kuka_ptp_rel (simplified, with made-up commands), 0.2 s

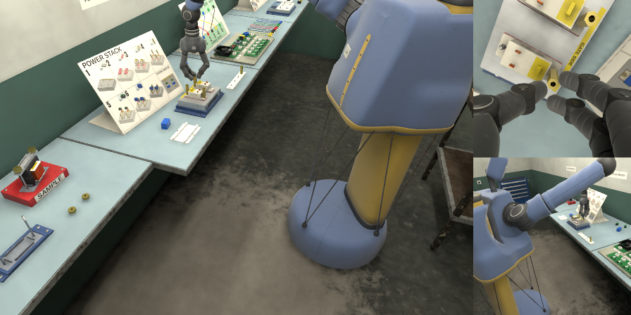R joints 121 34 -121 103 -72 21 156, 774 -212 930, -1 0 -100, 100 -1 -1, 5, tips 0 -17 176, 15 17 178, -15 4 174. Torso joints 562. Base. Camera 750 1185 1579, -10 -77 -63, -99 11 3

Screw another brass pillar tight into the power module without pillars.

PTP_REL {A1 0.72, A2 -0.50, A3 -1.30, A4 -0.22, A5 1.05, A6 0.54, A7 -15.52}
GRIP(15.8)
SET_thumb({thumb_x 0.0, thumb_y -1.4, thumb_z 0.1})
SET_middle({middle_x 0.0, middle_y 6.9, middle_z 2.3})
